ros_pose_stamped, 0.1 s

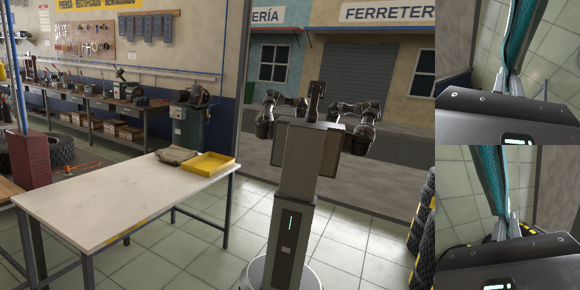R 655 -115 256, 47 0 -88, 88 -1 47, 9. L 656 107 257, 47 0 -88, -88 0 -47, 9. Base. Camera -1505 -95 757, 88 36 -29, 40 -91 7
right_pose: {position: {x: 0.6554, y: -0.1152, z: 0.2557}, orientation: {x: 0.688, y: 0.684, z: 0.172, w: 0.172}}
right_gripper: {position: 0.0087}
left_pose: {position: {x: 0.6561, y: 0.1075, z: 0.2565}, orientation: {x: -0.686, y: 0.686, z: -0.171, w: 0.173}}
left_gripper: {position: 0.0092}
base: {forward: 0.0000, left: 0.0000, turn_left: 0.000}

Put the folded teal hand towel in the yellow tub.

right_pose: {position: {x: 0.6575, y: -0.1139, z: 0.2547}, orientation: {x: 0.690, y: 0.682, z: 0.170, w: 0.171}}
right_gripper: {position: 0.0042}
left_pose: {position: {x: 0.6578, y: 0.1094, z: 0.2554}, orientation: {x: -0.685, y: 0.687, z: -0.171, w: 0.172}}
left_gripper: {position: 0.0056}
base: {forward: 0.0050, left: 0.0001, turn_left: 0.040}
